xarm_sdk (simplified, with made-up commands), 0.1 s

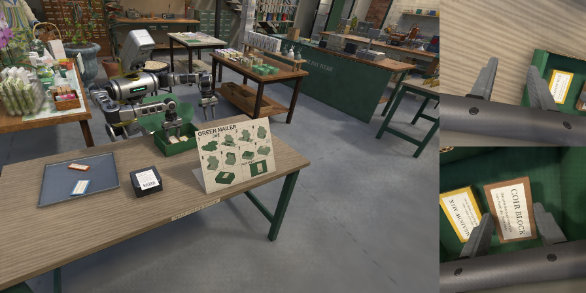R 462 1 58, 9 -2 -100, -15 -99 0, 54. L 543 219 161, 30 -4 -95, -15 -99 0, 40. Base. Camera 1441 -653 806, -56 61 -56, 70 71 7
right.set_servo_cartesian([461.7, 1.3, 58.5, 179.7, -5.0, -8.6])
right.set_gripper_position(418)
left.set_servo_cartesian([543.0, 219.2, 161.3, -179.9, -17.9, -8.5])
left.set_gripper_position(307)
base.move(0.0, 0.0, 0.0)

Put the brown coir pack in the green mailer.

right.set_servo_cartesian([461.4, 0.3, 26.5, 179.8, -5.0, -8.6])
right.set_gripper_position(351)
left.set_servo_cartesian([542.9, 219.4, 161.2, -179.9, -17.9, -8.5])
